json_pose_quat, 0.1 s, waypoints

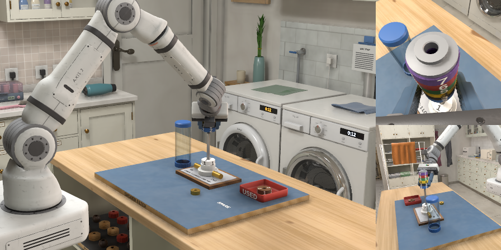R 698 -3 202, 53 55 -64, 72 -70 0, 44. Camera -637 -1317 683, 66 70 -25, 73 -69 1
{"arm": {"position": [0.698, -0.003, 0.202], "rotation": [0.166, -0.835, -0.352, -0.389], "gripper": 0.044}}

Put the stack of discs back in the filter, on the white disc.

{"arm": {"position": [0.698, -0.003, 0.172], "rotation": [0.168, -0.835, -0.354, -0.387], "gripper": 0.033}}
